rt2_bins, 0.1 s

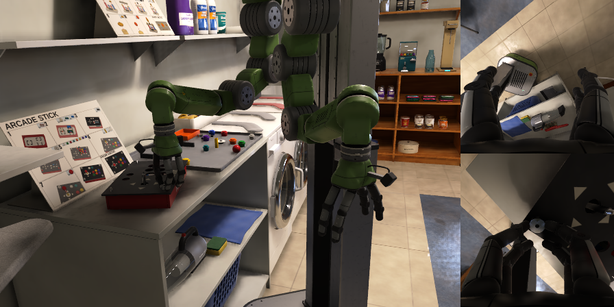R 452 54 73, 0 0 -100, 38 -93 0, 21, tips 19 -18 147, 18 19 147, -18 16 146, -18 -15 146. L 86 440 75, 0 0 -100, 92 39 0, 126, tips 18 74 147, 18 -74 147, -18 -74 147, -18 74 147. Base. Camera 498 1123 477, -20 -93 -29, -97 23 -5

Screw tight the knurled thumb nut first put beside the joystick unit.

0 128 131 127 128 128 85 247 128 134 126 128 120 124 128 119 125 128 136 125 128 128 128 128 128 128 0 128 128 128 128 128 128 128 128 128 128 128 128 128 128 128
